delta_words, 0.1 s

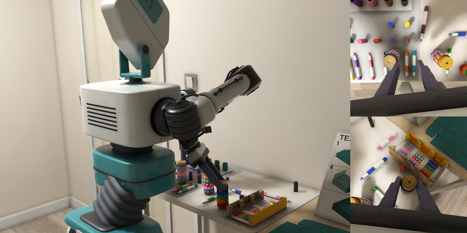R 148 532 1335, 57 81 -15, -24 -1 -97, 41. L 37 492 1547, 0 100 0, 76 0 -65, 48. Base. Camera 618, -1 20 98, 100 4 0

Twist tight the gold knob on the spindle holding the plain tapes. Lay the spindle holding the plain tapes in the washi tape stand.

R down 1 tipaway 0 open 15 L right 0 B500500500
